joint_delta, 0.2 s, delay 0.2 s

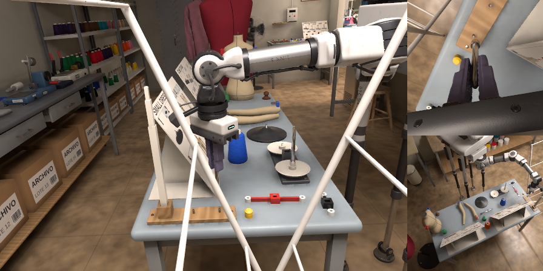R joints -52 107 101 71 70 86 -41, 834 178 146, 0 0 -100, 41 -91 0, 9. Torso joints 602. Base. Camera 998 752 467, -22 -90 -38, -96 27 -8

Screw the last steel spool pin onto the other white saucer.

R512527504500477507333491 B500500500
